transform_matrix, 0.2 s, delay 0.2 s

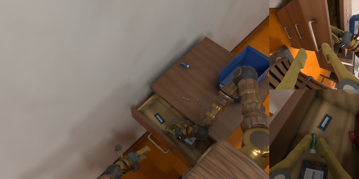R 398 -234 42, 68 12 -73, 17 -99 -1, 13. L 389 -43 90, 0 -83 -56, 0 -56 83, 38. Camera 35 233 1403, 41 -31 -85, -70 -71 -7
right matrix: 0.716 0.170 0.677 0.398 0.117 -0.985 0.124 -0.234 0.688 -0.010 -0.726 0.042; gripper: 0.013
left matrix: 1.000 -0.003 -0.001 0.389 -0.002 -0.561 -0.828 -0.043 0.002 0.828 -0.561 0.090; gripper: 0.038

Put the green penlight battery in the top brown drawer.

right matrix: 0.700 0.167 0.694 0.397 0.110 -0.986 0.126 -0.235 0.705 -0.012 -0.709 0.018; gripper: 0.024
left matrix: 1.000 -0.003 -0.002 0.389 -0.003 -0.561 -0.828 -0.043 0.001 0.828 -0.561 0.090
